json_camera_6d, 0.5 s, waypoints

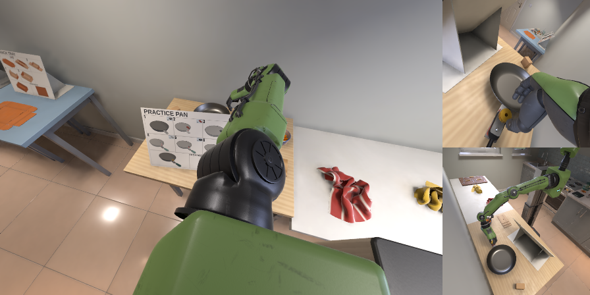R 87 -224 855, 1 55 83, -99 -12 9, 44, tips 15 17 124, 23 76 125, 6 77 125, -10 40 66. Base. Head -74 56. Camera 700, 0 -56 -83
{"arm": {"position": [0.087, -0.224, 0.855], "rotation": [-0.153, 0.823, -0.547, -0.988, -0.122, 0.093], "gripper": 0.044, "thumb": [0.015, 0.017, 0.124], "index": [0.023, 0.076, 0.125], "middle": [0.006, 0.077, 0.125], "ring": [-0.010, 0.040, 0.066]}, "base": [0.000, 0.000, 0.000], "head": [-1.300, 0.970]}

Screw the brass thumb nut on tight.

{"arm": {"position": [0.089, -0.219, 0.858], "rotation": [0.274, 0.910, -0.311, -0.960, 0.239, -0.145], "gripper": 0.045, "thumb": [0.015, 0.017, 0.124], "index": [0.024, 0.076, 0.126], "middle": [0.006, 0.077, 0.125], "ring": [-0.010, 0.040, 0.066]}, "base": [0.000, 0.000, 0.000], "head": [-1.299, 0.970]}
